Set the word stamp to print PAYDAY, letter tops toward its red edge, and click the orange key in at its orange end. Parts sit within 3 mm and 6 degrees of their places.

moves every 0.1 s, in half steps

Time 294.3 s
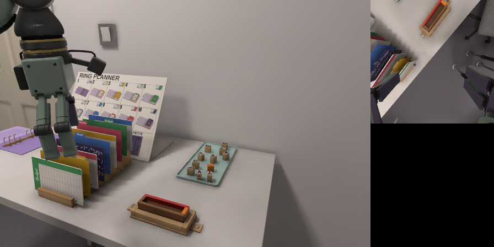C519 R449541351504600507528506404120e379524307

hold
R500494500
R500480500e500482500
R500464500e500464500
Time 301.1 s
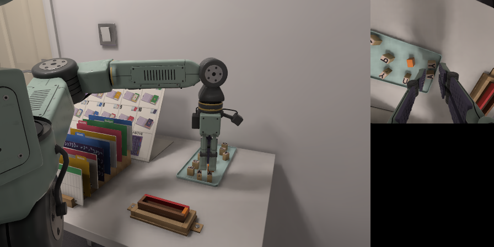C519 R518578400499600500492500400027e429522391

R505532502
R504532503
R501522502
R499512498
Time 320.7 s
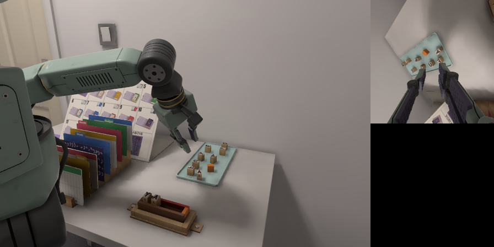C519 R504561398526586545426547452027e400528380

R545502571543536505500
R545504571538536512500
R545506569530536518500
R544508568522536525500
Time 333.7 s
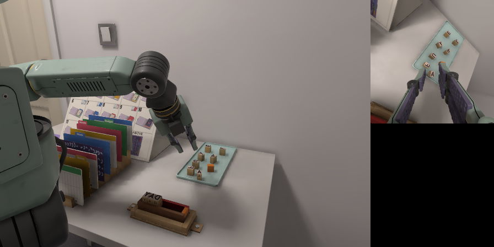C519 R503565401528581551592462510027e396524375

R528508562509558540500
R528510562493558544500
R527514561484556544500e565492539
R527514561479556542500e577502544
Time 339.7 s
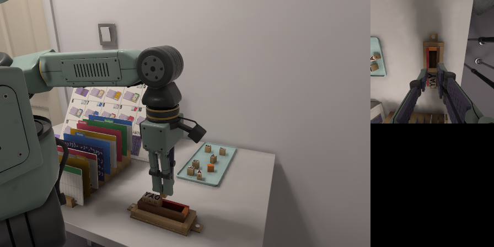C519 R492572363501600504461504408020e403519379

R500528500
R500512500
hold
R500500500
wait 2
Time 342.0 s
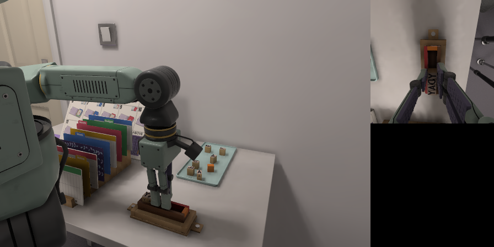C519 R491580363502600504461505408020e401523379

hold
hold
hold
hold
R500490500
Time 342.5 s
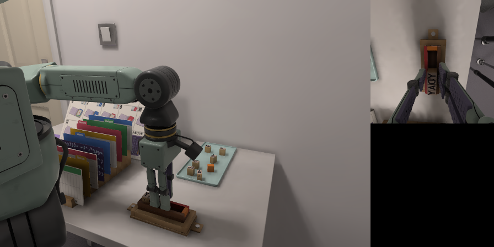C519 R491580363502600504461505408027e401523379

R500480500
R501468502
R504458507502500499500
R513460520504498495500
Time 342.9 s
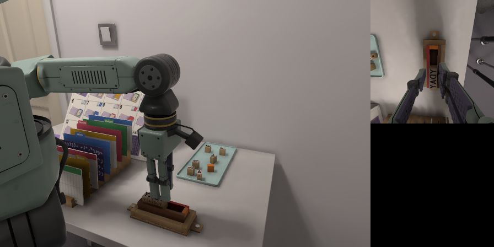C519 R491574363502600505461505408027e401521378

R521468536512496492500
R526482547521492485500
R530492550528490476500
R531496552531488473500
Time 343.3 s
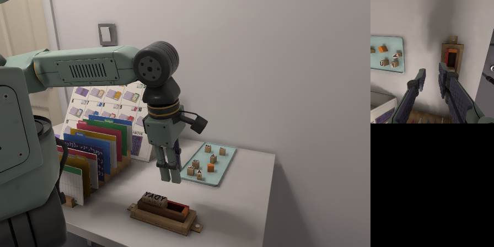C519 R497568373513597520467523408027e400519377

R531500552529488474500
R531502552524486476500e491516500
R528504551516486483500
R529506548501486493500
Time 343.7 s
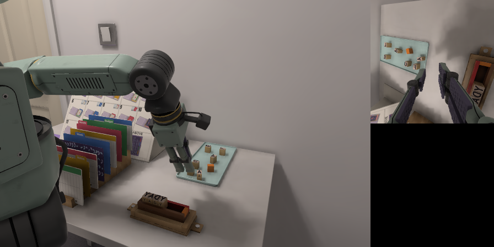C519 R503568384525589537482542411027e399522377

R528508546487486502500
R528512546474488511500
R526514545466488517500
R526516545463488519500
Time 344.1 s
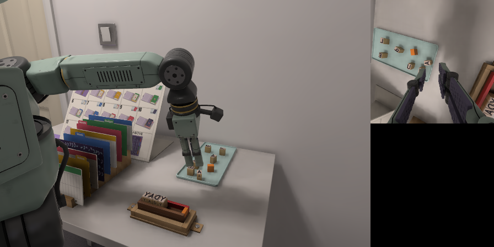C519 R509571395515596523489525404027e410521383

R523520540465488520500
R519526533472490519500
R514530522480494515500
R506528512490498507500
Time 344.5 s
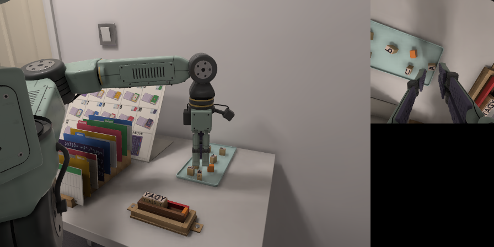C519 R514576402501600501494501400027e424523390

R502520504498500501500
R500510500
hold
hold
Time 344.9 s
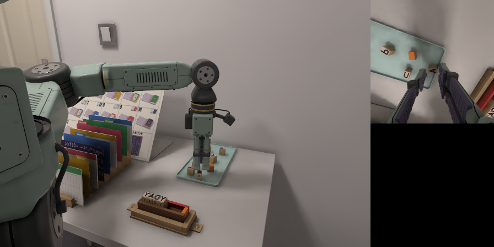C519 R514579402500600500494500400027e425524390

R500514500
R500530500
R500530500
R500522500
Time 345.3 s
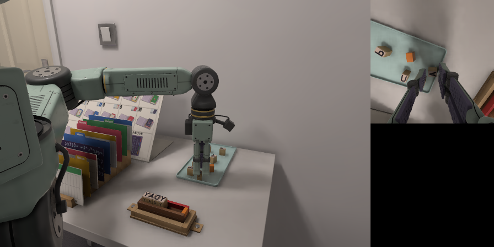C519 R514584402500600500494500400027e424526391

R500510500
R500504500
hold
R500500500500500500491
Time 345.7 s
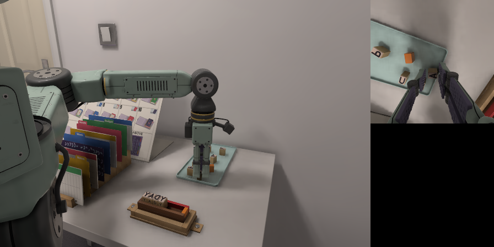C519 R514585403500600500494500400027e424527391

hold
hold
hold
hold
hold
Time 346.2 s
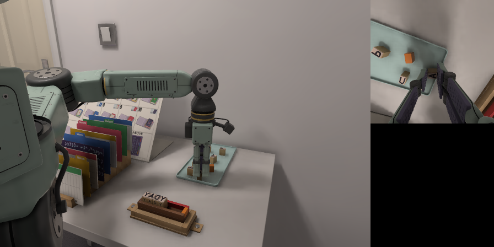C519 R514585403500600500494500400020e424527391

R500490500500500500497
R499478498
R499460498
R500448500
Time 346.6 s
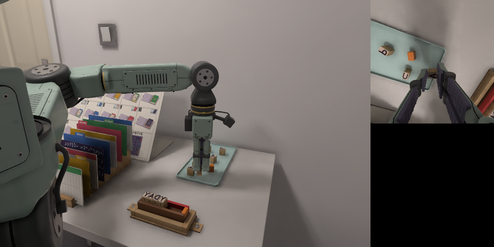C519 R514579402500600500494500400020e424525390

R497440495509502495500
R494442488519504488500
R487448475527508482500
R483460462532510479500e437492469
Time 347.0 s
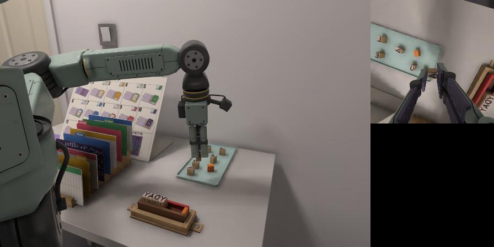C519 R512567398511598516490517402020e417518386

R480476452535512480500
R477488447535514480500
R476498445528514485500
R476502445519512493500
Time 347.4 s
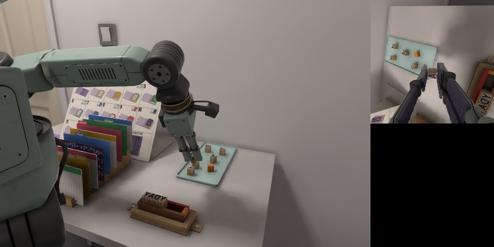C519 R507564386526589537485542410020e403519379

R474504441504512503500
R472506440489514513500
R472508440477514521500
R473510439469514527500
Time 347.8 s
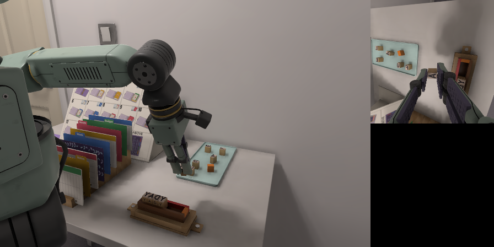C519 R501566375522593529474535410020e400518376

R473512439465512529500
R473516442467510528500
R479526455475508522500
R487534471483506515500
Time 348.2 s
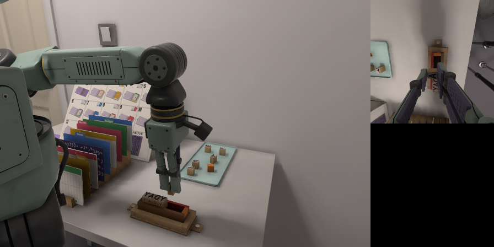C519 R495571362504600506462507408020e405518379

R493532486491504509500
R498522496496502502500
R500510500
hold
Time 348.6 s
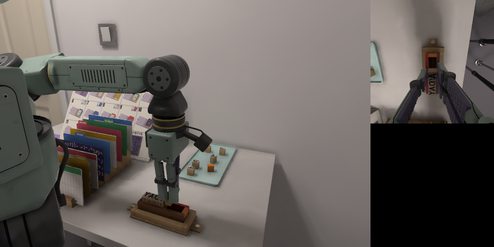C519 R495575361502600503461504408020e406519381

R500500500
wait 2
R498504501502500499500
R498508501504500498500
R498510501
R498510501502500499500
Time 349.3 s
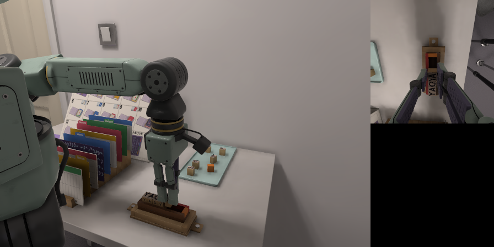C519 R494576361502600505461506408020e405520380

R498508501
R498506501
R498504501
R496504502
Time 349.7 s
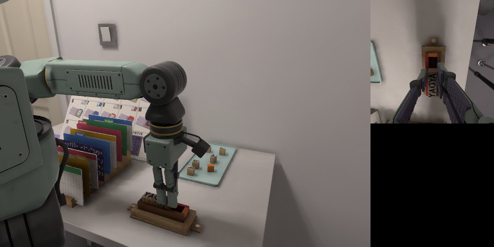C519 R494578362503600506461506408020e405521380

R496504502
R498506501
R500508500
R500510500
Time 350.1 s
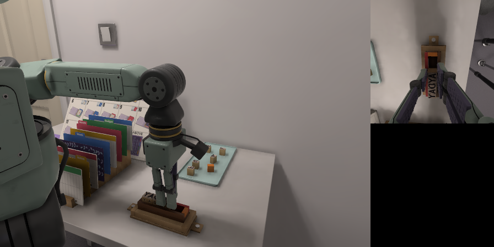C519 R494579362503600506461506408020e404521380

R500508500
hold
hold
R500500500500500500507
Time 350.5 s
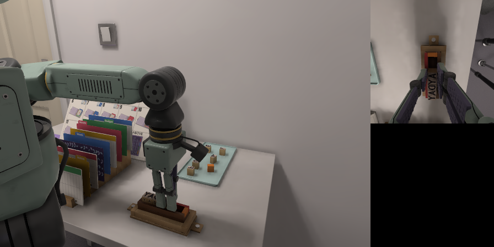C519 R494580362503600506461506408020e404522380

hold
hold
hold
hold
hold
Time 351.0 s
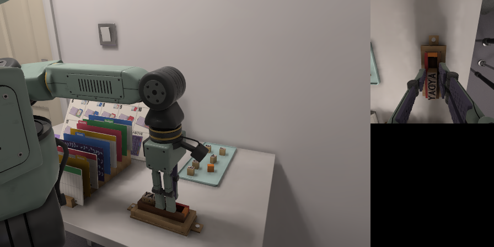C519 R494580362503600506461506408027e404522380

R500490500
R500480500
R502466504
R505456509500498500500
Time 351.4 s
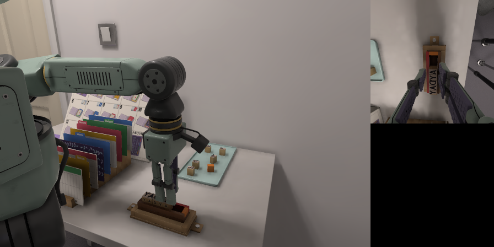C519 R494574362503600506461506408027e404520380

R513460525503488496500
R519468542509476491500
R525476553515458481500
R526482554520444474500
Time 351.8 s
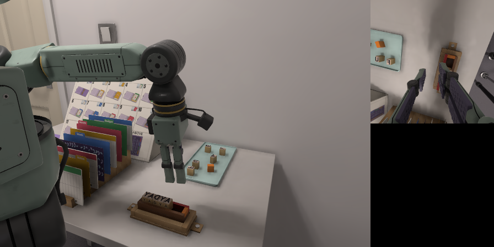C519 R498568372510598515485516402027e404516378

R527486556525440465500
R527488556525442458500
R527490556523440452500e472504481
R527494556516440452500e481510489
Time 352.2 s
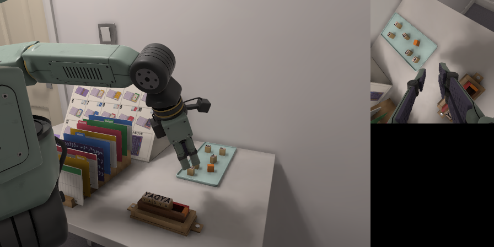C519 R504565384527588539536528411027e398513373

R527496556508440453500e494512501
R527498558499436454500e504514512
R527498553487438457500e514514518
R526500554481438458500e518518522
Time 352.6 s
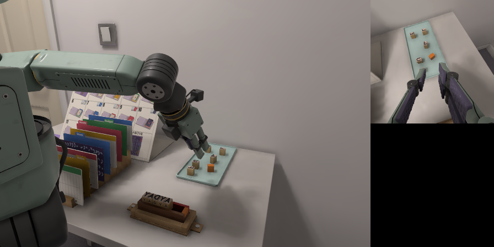C519 R510564395533580550575509435027e399516375

R526500554479438459500
R526502554475436461500
R525504553472438467500
R524508555466438473500
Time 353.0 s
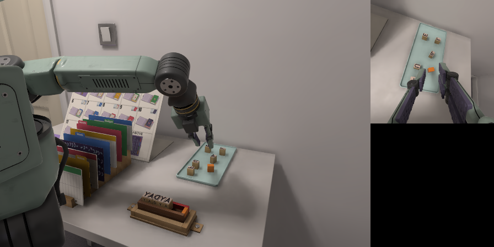C519 R516565408531582549595473484027e406520381

R525510553458440483500
R524512551451440492500
R523514549452440498500
R521518550453438504500
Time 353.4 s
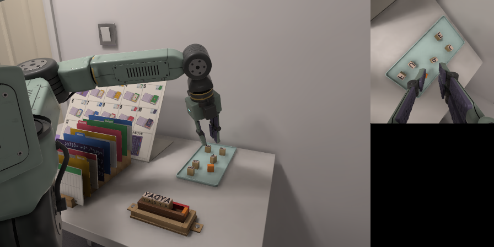C519 R521568420517595528588473539027e420522388

R521522545457442509500
R519528542461444511500
R515534533468456512500
R509538522477470512500
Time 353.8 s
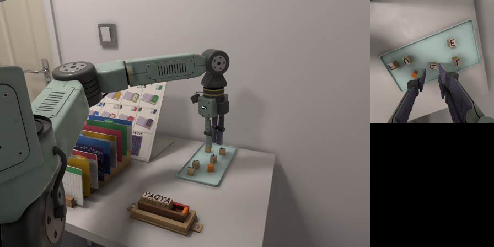C519 R525575428502600503568497573027e438524393

R504532512490484507500
R500522504
R498510501502500499500
hold
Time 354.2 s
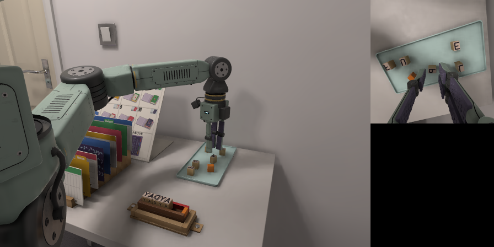C519 R525579429500600500565500576027e442526394

R500500500500500500500
hold
R500502500
R500516500
R500528500
R500528500
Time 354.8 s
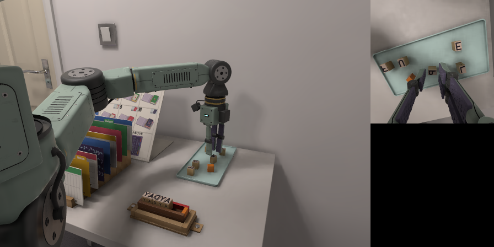C519 R525582429500600500565500576027e442528395

R500520500
R500512500
hold
hold
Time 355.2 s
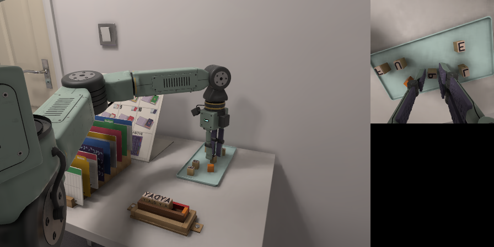C519 R525585429500600500565500576027e441529395

R502500499500500500491
hold
hold
hold
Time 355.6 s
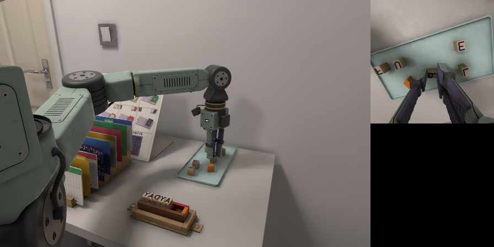C519 R525585428500600500565500576020e441529395

hold
hold
R500490500500500500497
R500478500
R500460500
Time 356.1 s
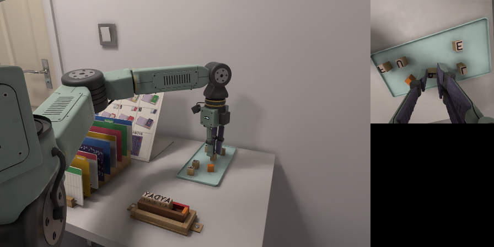C519 R525582428500600500565500576020e442528395

R499448498502502499500
R494444485509512495500
R488448472520524490500
R484460461529540487500e426486482
